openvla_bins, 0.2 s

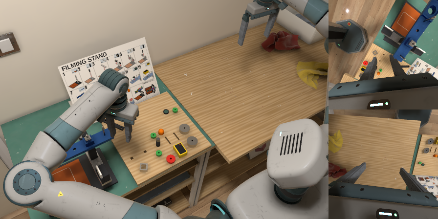R 385 -308 1283, -2 65 76, -90 33 -30, 128. L -152 92 1049, -3 64 77, -94 -28 19, 48. Camera 1123, 2 -64 -76

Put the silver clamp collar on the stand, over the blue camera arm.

128 128 128 128 128 128 255 141 149 156 129 117 115 95
